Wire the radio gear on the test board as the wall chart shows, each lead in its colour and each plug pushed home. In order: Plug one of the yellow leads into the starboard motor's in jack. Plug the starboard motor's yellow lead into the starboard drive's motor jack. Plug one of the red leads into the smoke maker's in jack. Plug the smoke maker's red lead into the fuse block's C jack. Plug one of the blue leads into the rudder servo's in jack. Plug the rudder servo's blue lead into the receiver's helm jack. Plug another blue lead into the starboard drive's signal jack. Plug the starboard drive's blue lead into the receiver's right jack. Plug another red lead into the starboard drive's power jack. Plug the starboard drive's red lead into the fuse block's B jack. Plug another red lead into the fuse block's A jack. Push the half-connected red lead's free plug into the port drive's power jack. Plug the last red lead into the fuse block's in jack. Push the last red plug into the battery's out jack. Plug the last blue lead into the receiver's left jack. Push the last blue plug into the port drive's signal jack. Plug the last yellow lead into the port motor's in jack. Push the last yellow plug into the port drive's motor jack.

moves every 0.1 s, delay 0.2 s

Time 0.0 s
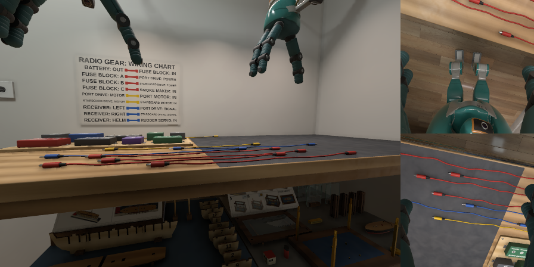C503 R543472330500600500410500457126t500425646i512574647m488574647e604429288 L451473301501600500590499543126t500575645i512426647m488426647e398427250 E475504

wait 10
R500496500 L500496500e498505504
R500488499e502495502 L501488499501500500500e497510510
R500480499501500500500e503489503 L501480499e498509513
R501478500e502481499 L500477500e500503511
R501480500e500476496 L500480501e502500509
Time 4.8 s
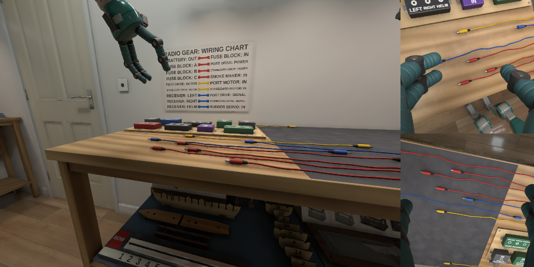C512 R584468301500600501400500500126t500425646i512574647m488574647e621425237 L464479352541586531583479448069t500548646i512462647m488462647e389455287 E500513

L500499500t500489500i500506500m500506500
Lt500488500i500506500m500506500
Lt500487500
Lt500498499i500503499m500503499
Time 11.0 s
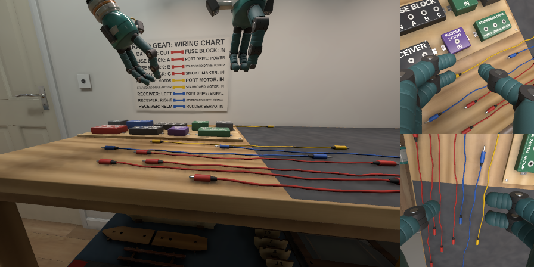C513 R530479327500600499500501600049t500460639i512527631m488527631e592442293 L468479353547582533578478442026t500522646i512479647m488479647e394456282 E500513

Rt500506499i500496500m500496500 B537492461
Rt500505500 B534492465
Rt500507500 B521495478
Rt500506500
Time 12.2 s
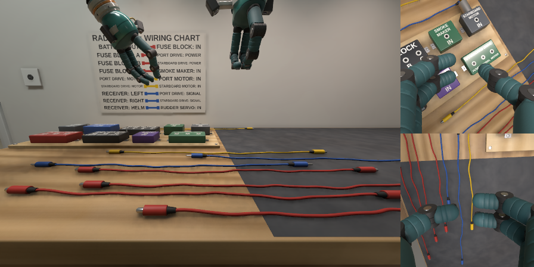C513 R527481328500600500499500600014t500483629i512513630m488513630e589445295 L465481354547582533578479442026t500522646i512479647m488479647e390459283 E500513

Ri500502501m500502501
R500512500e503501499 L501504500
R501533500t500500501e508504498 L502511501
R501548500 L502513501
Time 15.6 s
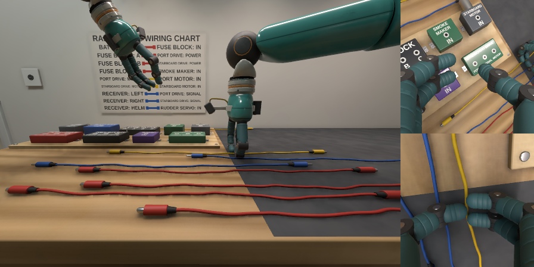C513 R526531330500600500509500600000t500491630i512507631m488507631e592467298 L466485355547582533578479442026t500522646i512479647m488479647e390461284 E500513

Rt500500499i500494500m500495500
Rt500502498i500498498m500497498
Rt500505497i500496497m500496497
R500502499t500507496m500496497
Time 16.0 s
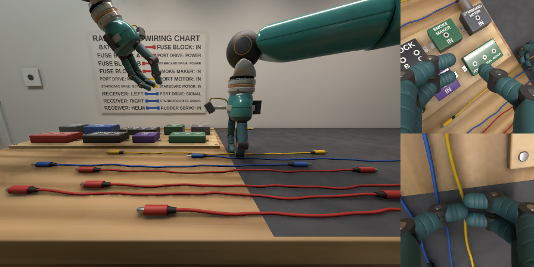C513 R526531330499600500509500600000t500492630i512504632m488504632e592467298 L466485355547582533578479442026t500522646i512479647m488479647e390461284 E500513

R500498499
R500494500
R500487500
R501482500
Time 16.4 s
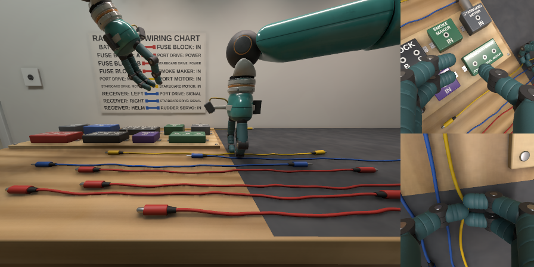C513 R526530330500600500509500600000t500493630i512504631m488504631e592467298 L466485355547582533578479442026t500522646i512479647m488479647e390461284 E500513

R501473500503500501500
R501465500506500502500e509480494
R502459499508500503500e510475492
R503455499508500503500
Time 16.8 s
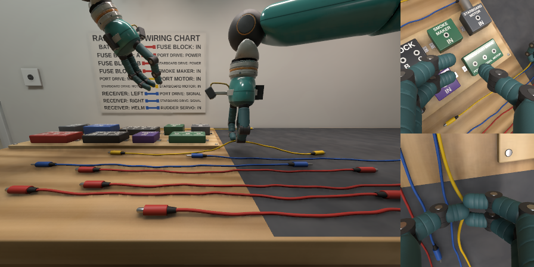C513 R526523330499600502509498600000t500493630i512504631m488504631e593463297 L466485355547582533578479442026t500522646i512479647m488479647e390461284 E500513

R503453499508500503500
R502454499508500503500
R502454500508500503500
R503454500508500503500
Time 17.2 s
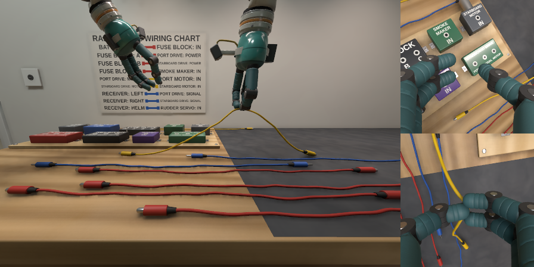C513 R526504331495599514510486599000t500493630i512504631m488504631e597453294 L465486357547582533578479441026t500522646i512479647m488479647e389461286 E500513

R502454500508500503500
R502454500508500503500e504480490
R502455500508500503500e504479489
R502457499508500502500
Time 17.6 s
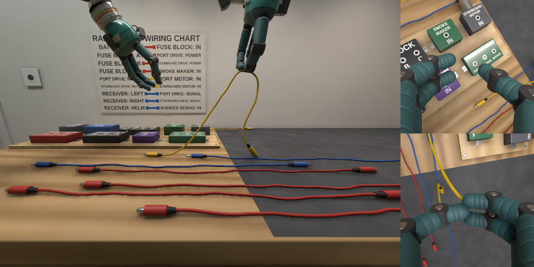C513 R527481332489595528511473596000t500494629i512504631m488504631e600445290 L465486357547582533578479441026t500522646i512479647m488479647e389461286 E500513

R502462500507500502500
R503468500504501502500
R503476500
R502482500501500500500
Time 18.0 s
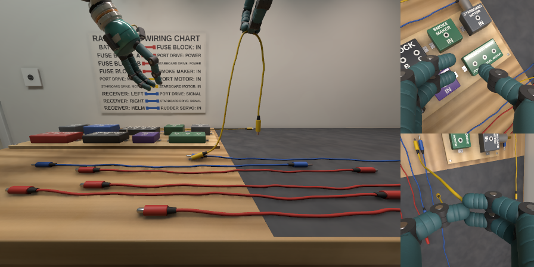C513 R528463332486591539512463592000t500494629i512503631m488504631e601437286 L465486357547582533578479441026t500522646i512479647m488479647e389461287 E500513

R502484501
R503484501 L501501498
R502487500 L509506490
R501490500 L518512481
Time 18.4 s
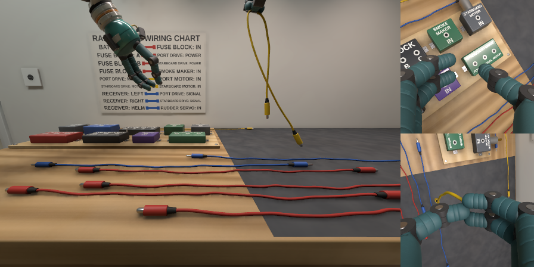C513 R529454332486591540513462592000t500494629i512503631m488504631e600434285 L465486357547582533578479441026t500522646i512479647m488479647e389461286 E500513

R501495500 L523515475
L525516472
R499502500 L526517471
R498505500 L527518471
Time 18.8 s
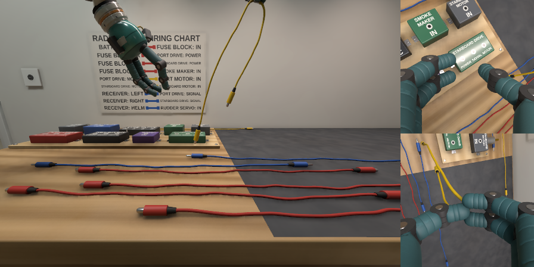C513 R530451332486591540513462592000t500494629i512503631m488504631e599432284 L473491348547582533578479441026t500522646i512479647m488479647e388462286 E500513

R498507500 L526518471
R498507500 L526517471
R497507500 L527517471
R495506500 L526517472
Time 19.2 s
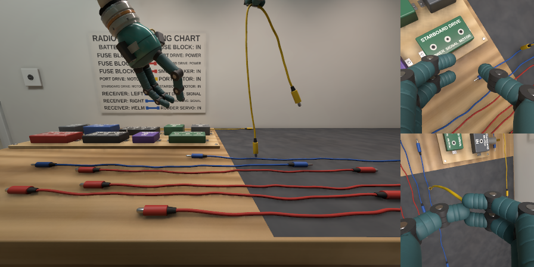C513 R529453332486591540513462592000t500494629i512503631m488504631e599433285 L485499335547582533578479441026t500522646i512479647m488479647e389465287 E500513

R492504500 L525516473
R489503499 L524515473e515504511
R488502499 L520513478
R488501499e492495502 L514509484
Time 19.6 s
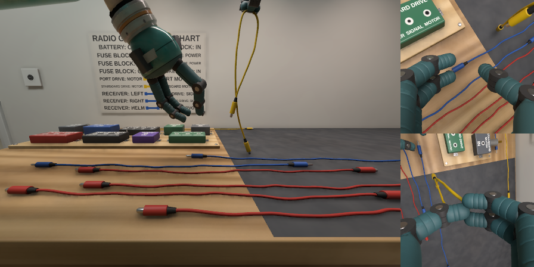C513 R526455332486591540513462592000t500494629i512503631m488504631e598434286 L496506323547582533578479441026t500522646i512479647m488479647e395468292 E500513

R488502500 L507505491
R489502499 L502501498
R493501500
hold
